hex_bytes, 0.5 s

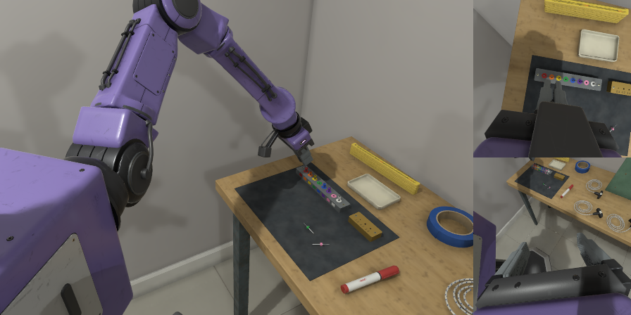R -26 390 160, 33 71 62, 92 -10 -37, 94. L 181 587 830, 43 87 23, 46 0 -89, 9. Base. Camera 1412, 0 58 82, 100 0 0

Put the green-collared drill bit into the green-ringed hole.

80080080080080080000075987371371759B43DDAB800800800
